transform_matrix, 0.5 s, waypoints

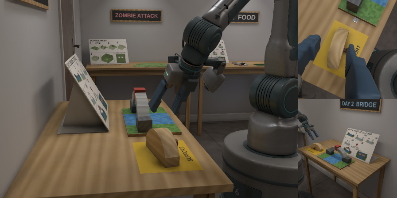R 326 -138 150, -1 -47 -89, -97 21 -10, 60. Camera 851 572 385, -51 -83 -23, -85 52 1
matrix: -0.229 -0.973 -0.005 0.326 -0.861 0.205 -0.465 -0.138 0.454 -0.102 -0.885 0.150; gripper: 0.060

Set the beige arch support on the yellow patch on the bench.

matrix: -0.273 -0.952 0.139 0.299 -0.904 0.204 -0.375 -0.179 0.329 -0.228 -0.916 0.204
